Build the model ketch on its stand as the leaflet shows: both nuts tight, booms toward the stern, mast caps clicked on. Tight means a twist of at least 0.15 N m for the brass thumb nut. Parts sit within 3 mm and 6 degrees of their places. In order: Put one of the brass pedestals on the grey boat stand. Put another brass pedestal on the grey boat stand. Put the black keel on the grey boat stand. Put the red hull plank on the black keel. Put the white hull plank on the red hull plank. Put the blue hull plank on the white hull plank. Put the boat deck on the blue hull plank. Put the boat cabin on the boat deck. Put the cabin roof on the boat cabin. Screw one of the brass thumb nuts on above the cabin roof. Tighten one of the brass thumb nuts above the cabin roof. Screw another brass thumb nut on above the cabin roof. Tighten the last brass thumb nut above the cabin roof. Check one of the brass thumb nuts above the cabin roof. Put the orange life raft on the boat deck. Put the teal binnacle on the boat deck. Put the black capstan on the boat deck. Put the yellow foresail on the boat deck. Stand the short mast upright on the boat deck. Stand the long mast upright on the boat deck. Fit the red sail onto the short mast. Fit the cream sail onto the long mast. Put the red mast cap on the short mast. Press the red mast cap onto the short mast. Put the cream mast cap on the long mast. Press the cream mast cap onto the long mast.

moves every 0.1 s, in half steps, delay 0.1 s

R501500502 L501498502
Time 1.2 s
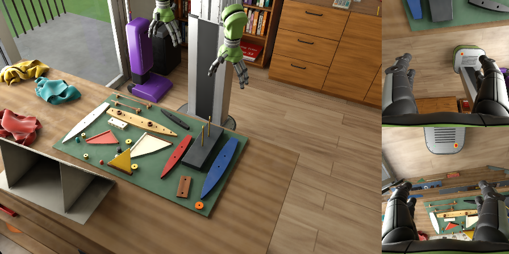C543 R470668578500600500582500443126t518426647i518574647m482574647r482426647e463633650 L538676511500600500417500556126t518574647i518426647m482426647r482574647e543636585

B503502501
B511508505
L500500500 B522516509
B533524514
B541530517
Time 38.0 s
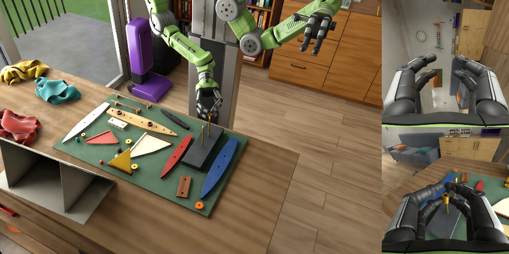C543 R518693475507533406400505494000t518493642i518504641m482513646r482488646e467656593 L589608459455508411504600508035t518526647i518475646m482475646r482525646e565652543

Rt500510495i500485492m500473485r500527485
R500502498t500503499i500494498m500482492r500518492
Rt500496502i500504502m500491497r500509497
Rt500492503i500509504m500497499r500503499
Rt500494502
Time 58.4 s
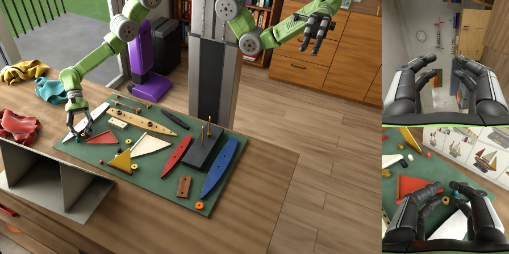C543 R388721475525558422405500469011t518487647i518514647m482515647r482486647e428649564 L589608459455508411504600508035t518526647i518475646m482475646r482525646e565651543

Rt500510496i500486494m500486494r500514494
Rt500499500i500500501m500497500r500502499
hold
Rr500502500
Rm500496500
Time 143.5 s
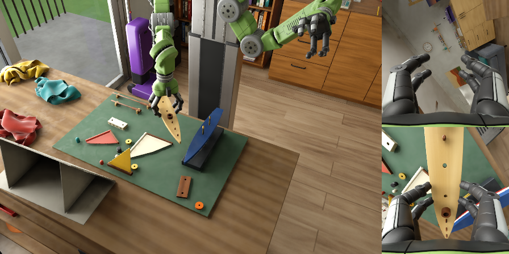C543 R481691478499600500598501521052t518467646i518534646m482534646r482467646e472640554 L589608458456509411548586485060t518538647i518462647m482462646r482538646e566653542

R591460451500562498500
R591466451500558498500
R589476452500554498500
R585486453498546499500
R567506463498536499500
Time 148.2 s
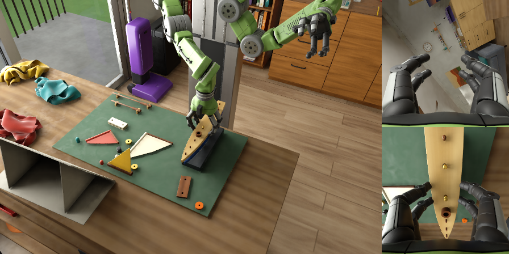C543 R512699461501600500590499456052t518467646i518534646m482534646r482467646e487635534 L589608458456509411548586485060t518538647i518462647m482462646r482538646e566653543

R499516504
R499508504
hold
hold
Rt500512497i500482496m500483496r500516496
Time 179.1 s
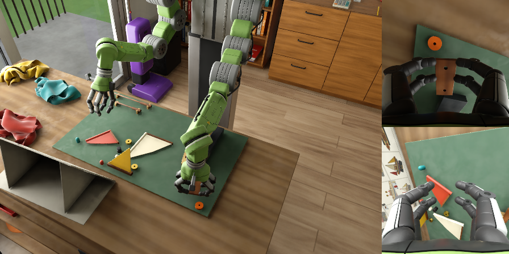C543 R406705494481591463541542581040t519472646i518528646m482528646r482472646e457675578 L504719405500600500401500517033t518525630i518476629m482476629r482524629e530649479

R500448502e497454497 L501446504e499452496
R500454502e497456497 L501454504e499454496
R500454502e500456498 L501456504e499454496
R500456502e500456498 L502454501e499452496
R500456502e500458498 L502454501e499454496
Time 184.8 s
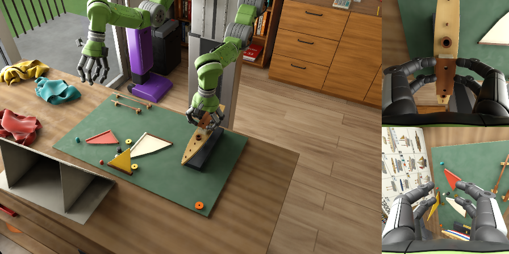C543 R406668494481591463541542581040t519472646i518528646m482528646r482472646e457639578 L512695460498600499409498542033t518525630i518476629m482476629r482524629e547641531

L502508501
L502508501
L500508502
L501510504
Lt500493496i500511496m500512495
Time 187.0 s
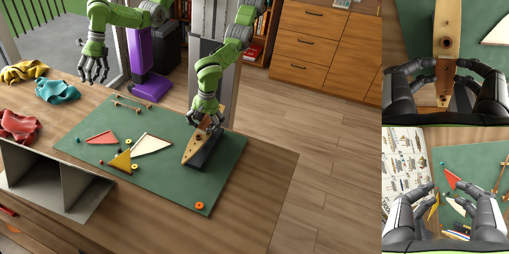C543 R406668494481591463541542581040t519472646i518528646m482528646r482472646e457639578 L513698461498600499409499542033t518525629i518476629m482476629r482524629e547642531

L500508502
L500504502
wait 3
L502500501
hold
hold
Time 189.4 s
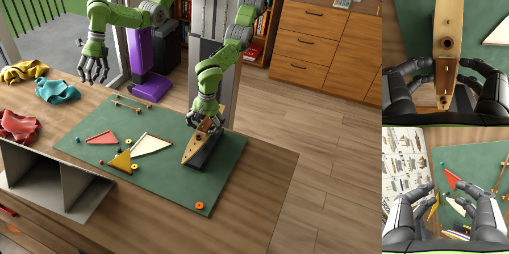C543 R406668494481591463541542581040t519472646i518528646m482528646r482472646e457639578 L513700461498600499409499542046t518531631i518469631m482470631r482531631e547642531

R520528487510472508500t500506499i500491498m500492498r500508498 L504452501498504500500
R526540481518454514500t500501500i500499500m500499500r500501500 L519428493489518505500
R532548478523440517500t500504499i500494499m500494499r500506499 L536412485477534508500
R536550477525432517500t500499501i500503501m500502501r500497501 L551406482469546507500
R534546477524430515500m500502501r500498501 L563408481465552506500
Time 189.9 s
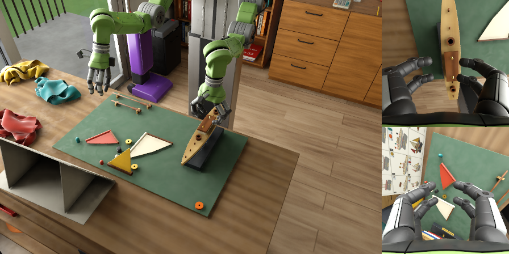C543 R413680489485595472495528596031t519475646i518522646m482523645r482477645e457639574 L520680457491598484421503562046t518531631i518469631m482470631r482531631e551641537

R530542478524430513500e496494483 L571412481458554504500e521518536
R528542479524430513500 L574418482453556501500
R528542481523428509500 L573422487452556495500
R526540481522426507500 L573424488448556490500
R526542481522426505500 L572428493445552486500
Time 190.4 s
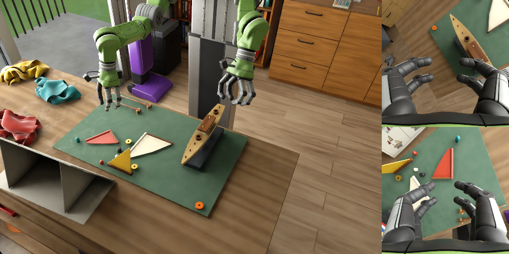C543 R421692483490598485433504574036t519474647i518526646m482526646r482475646e455636564 L538658452475584453462536585046t518531631i518469631m482470631r482531631e555646547

R528540479519426504500 L571430497443548485500
R528542479519428502500 L572432499442544481500
R528544479518428500500 L574432501441542477500
R528544479518428498500 L575432505440538473500
R530546478515428494500 L576432506440534471500
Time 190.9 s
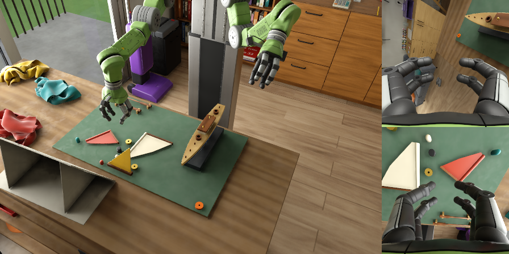C543 R428704477495600499401495513036t519474647i518526646m482526646r482475646e454633551 L558638451462556427506581559046t518531631i518469631m482469631r482531631e554651550

R530544478513438493500 L579428510437530470500
R527538483509450496500 L582426515437524470500
R521528487505464497500 L583428521440518471500
R515520492503476497500 L580430524444514472500
R507510496501488498500 L570438524455510476500
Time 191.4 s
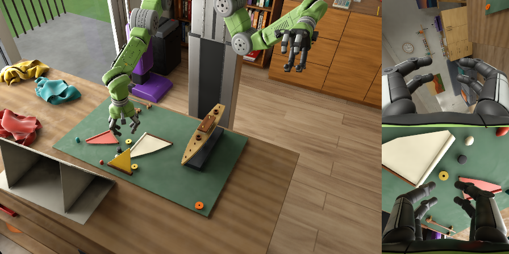C543 R435714473498600507405500470036t519474647i518526646m482526646r482475646e454631541 L579618454456522413539592504046t518531631i518469631m482469631r482531631e560653545

L555450524467506481500
L538464520477502489500
L524476513486500493500
L510488508493500498500
hold
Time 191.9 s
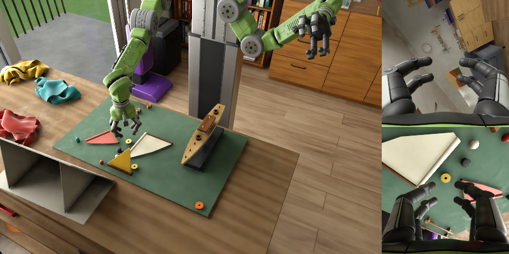C543 R435715472498600507405501469036t519474647i518526646m482526646r482475646e454631540 L589609458455510411548586485046t518531631i518469631m482469631r482531631e566653542

hold
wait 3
L497498505
hold
hold
hold
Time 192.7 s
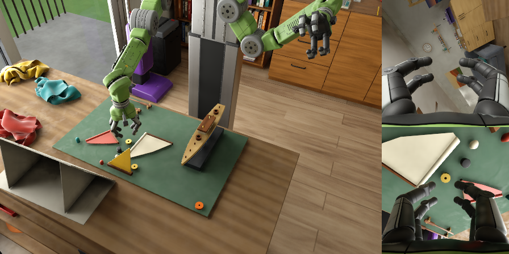C543 R435715472498600507405501469036t519474647i518526646m482526646r482475646e454631540 L589609458455509411548586485046t518531631i518469631m482469631r482531631e566653542

R499516504
R497534505498500500500
R497540505
R499536502
R500530502
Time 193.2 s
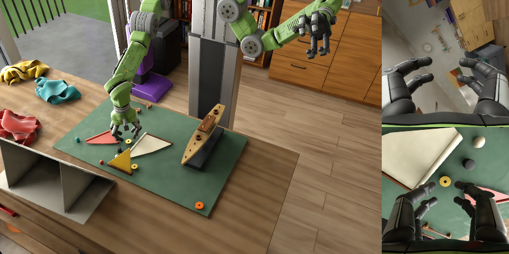C543 R435723473498600507405500469036t519474647i518526646m482526646r482475646e453634539 L589609458455509411548586485046t518531631i518469631m482469631r482531631e566653542

R500520502
R501510504
hold
hold
hold
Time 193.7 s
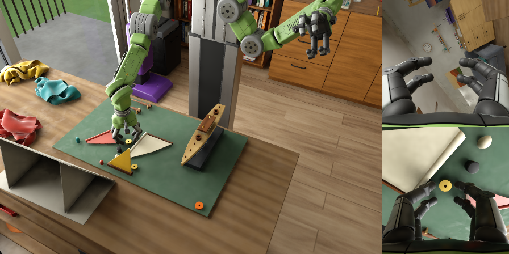C543 R435725473498600506405500469035t519474647i518526646m482526646r482475646e453635539 L589609458455509411548586485046t518531631i518469631m482469631r482531631e566653542

Rt500503500i500498500m500498500r500502500
Rt500508500i500492500m500492500r500508500
Rt500511500i500489500m500489500r500511500
Rt500506498i500493498m500493498r500507498
Rt500516493i500477490m500477490r500523490
Rt500525487i500465481m500467481r500533481
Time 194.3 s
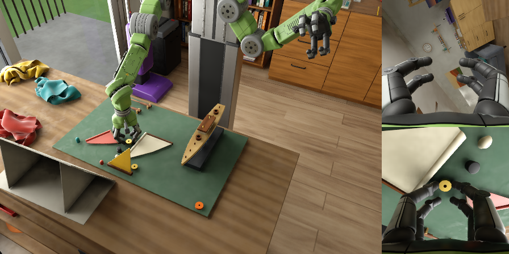C543 R435725473498600506405500469020t519482646i518518645m482512643r482489643e453635539 L589609458455509411548586485046t518531631i518469631m482469631r482531631e566653542

Rt500527486i500463479m500469481r500531481
Rt500528487i500464480m500476486r500524486
Rt500528486
hold
Rm500476485r500524485
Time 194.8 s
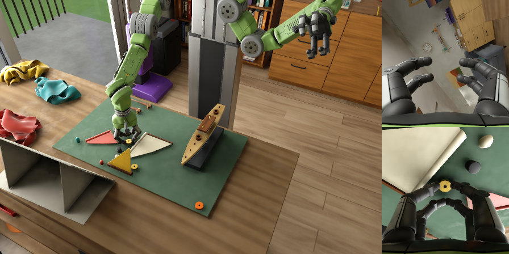C543 R435725473498600506405500469017t519484645i518517645m482505641r482495641e453635539 L589609458455509411548586485046t518531631i518469631m482469631r482531631e566653542

R499498502t500526487m500477486r500523486
R499482502e501506506 Le500498500
R503462503t500525488i500465481r500522487
R526446504500496500500
R555440505500490500500m500478487
R580440506500486500500t500524488i500466482m500479487r500521487 L501498504
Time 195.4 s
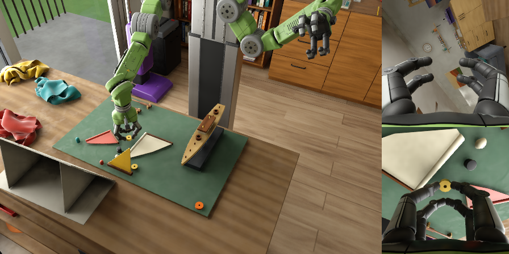C543 R439717473498600506406500467017t518484645i518517645m482505641r482495641e457634543 L588609458455510411548586485046t518531631i518469631m482469631r482531631e566653542

R594438504500484500500m500479488
R600440505502482500500i500467483m500480488r500520488
R602444504502480500500t500523489
R602446506502478500500
R603448508502478500500
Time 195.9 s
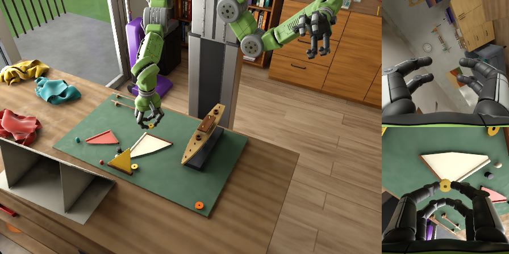C543 R465701474496600505413499452017t518484645i518517645m482505641r482495641e468631548 L589609458455509411548586485046t518531631i518469631m482469631r482531631e566653542

R605448508501476498500
R607450507501478498500
R606454505500478500500
R606458505500480500500
R604466506501482498500
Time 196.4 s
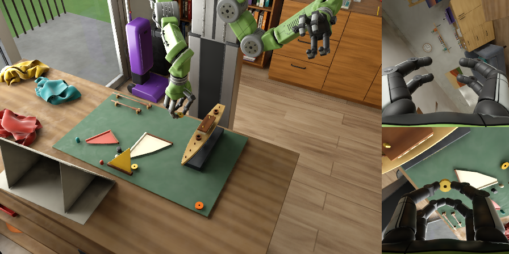C543 R493688475495600505425499434017t518484645i518517645m482505641r482495641e479625547 L589609458455509411548586485046t518531631i518469631m482469631r482531631e566653542

R598476507501484498500
R580498507500488498500
R559516506500492498500
R530526505500494500500
R509524502
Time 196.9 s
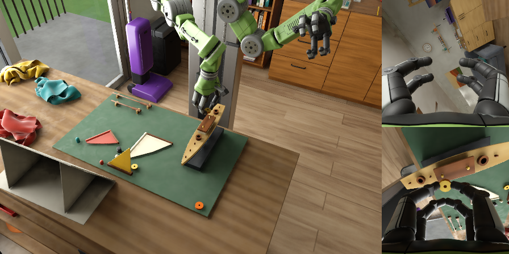C543 R515687476494600505433500426017t518484645i518517645m482505641r482495641e488623544 L589609458455509411548586485046t518531631i518469631m482469631r482531631e566653542

R500516502
hold
hold
hold
R499498502500500498500
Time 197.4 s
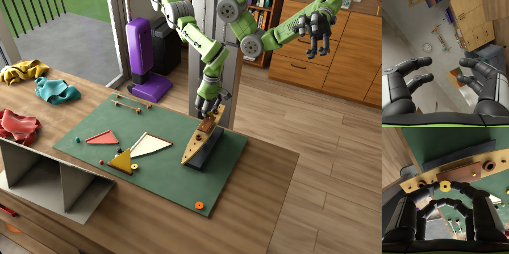C543 R516690476494600505433500425017t518484645i518517645m482505641r482495641e488624544 L589609458455509411548586485046t518531631i518469631m482469631r482531631e566653542

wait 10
R499498504
hold
hold
hold
hold
hold
hold
hold
R499498502498500500500
R499502502
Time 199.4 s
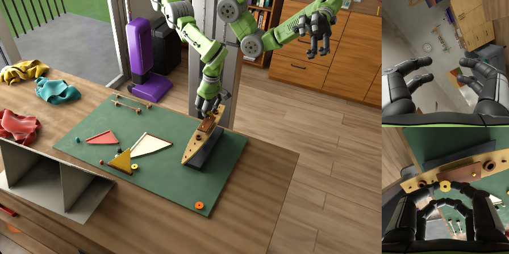C543 R515690476495600505433500425017t518484645i518517645m482505641r482495641e488625544 L589609458455509411548586485046t518531631i518469631m482469631r482531631e566653542

R499506502
R499508502
R499508502
R499506502
hold
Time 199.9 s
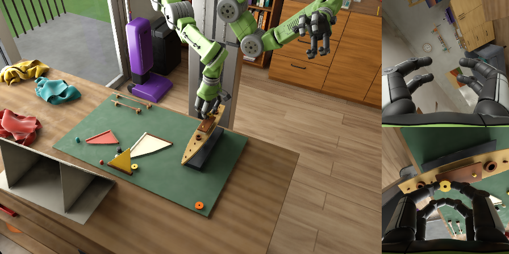C543 R515692476495600504433500425017t518484645i518517645m482505641r482495641e488626544 L589609458455509411548586485046t518531631i518469631m482469631r482531631e566653542

hold
hold
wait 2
R504500507500546500500
R511500510500592500500
R513498509500608500500
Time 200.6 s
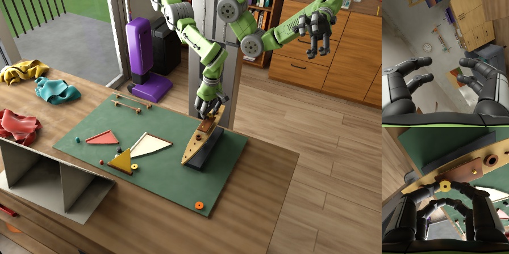C543 R517692476496600506413500451017t518484645i518517645m482505641r482495641e488627544 L589609458455509411548586485046t518531631i518469631m482469631r482531631e566653542

R514498507500610500500
R513500503500610500500t500522490i499468483m500481489r500519489
R512500499498610500500
R512500497498610500500
R511498495500610500500
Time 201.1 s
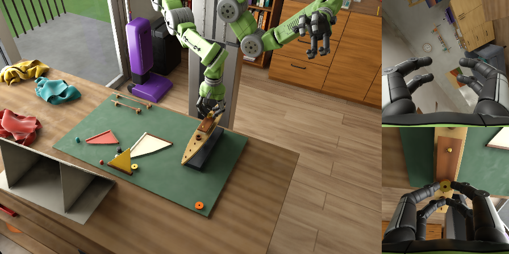C543 R521692476503600506414499551017t518484645i518517645m482505641r482495641e488632544 L589609458455509411548586485046t518531631i518469631m482469631r482531631e566653542

R508498492500610498500
R506500490500610498500
R503500489500610500500
R501500487500610500500i499469484
R497500488500610500500
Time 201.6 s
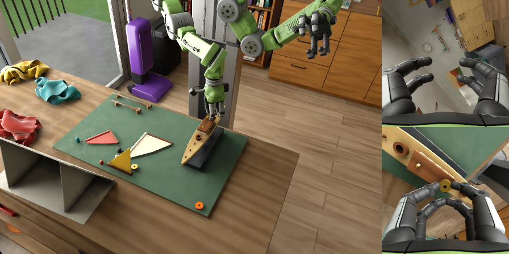C543 R523692473507600501500499600017t518484646i518517645m482505641r482495641e488637543 L589609458455509411548586485046t518531631i518469631m482469631r482531631e566653542

R493498489500610500500
R491500490500610500500
R490500492498610500500i499469484m500482490r500518490
R486498495498610500500t501521490i499469484
R485500497500610500500i499469484
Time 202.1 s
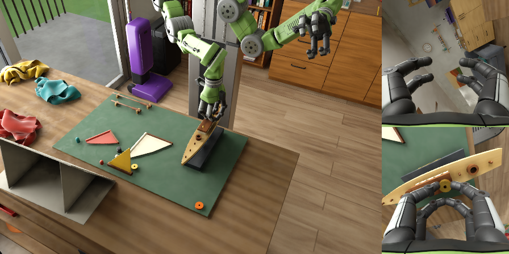C543 R521692469503600494586500551017t518484646i518517645m482505641r482495641e488640543 L589609458455509411548586485046t518531631i518469631m482469631r482531631e566653542

R484500500500610498500i499470484
R482500502500610500500i498470484
R483500506500610500500i498470484
R484498510500610500500i498469484
R486500512500608500500i498469484
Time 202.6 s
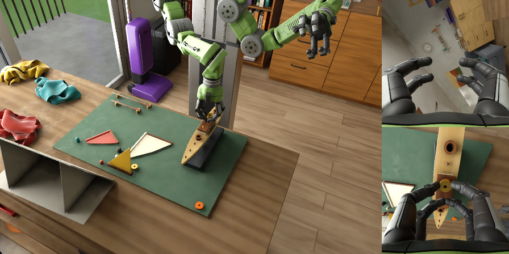C543 R516692469497600494587500451017t518484645i518517645m482505641r482495641e488642543 L589609458455509411548586485046t518531631i518469631m482469631r482531631e566653542

R489500513500610500500t500520491i498469484
R492498516500610500500i498469484
R494500518500608500500i498469484
R496500517500608500500i498469484r500517490
R498498519500602500500i498470485
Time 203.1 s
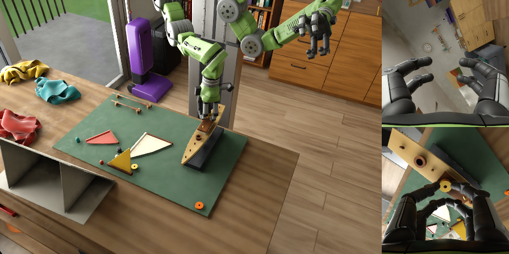C543 R514693473493600500503500400017t518484646i518517645m482505641r482495641e488644543 L589609458455509411548586485046t518531631i518469631m482469631r482531631e566653542

R499498513500564500500i498470485m500483491
R499500506500524500500i498469485
Ri498470485r500517491
Ri498470485
R499500502500498500500t500515494i499477490m500487494r500513494
R499500502500496500500t500505498i500492497m500495498r500505498
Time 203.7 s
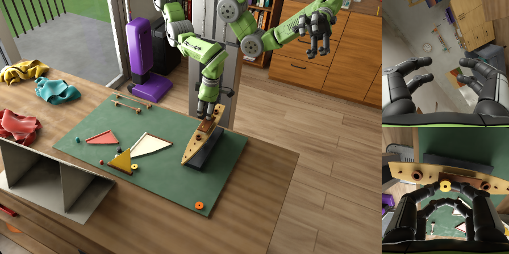C543 R515693474493600501474500403017t518484646i518517645m482505642r482495642e488644543 L589609458455509411548586485046t518531631i518469631m482469631r482531631e566653542

R499500502500496500500t500499500i500501500m500501500r500500499
R499500504500496500500t500499500i500501500r500499500
R499498502500488500500t500498500i500501500m500501500r500499500
R497492495500450500500t500498500i500501500m500502500r500498500
R497486488500410500500t500497500i500502500m500503500r500497500
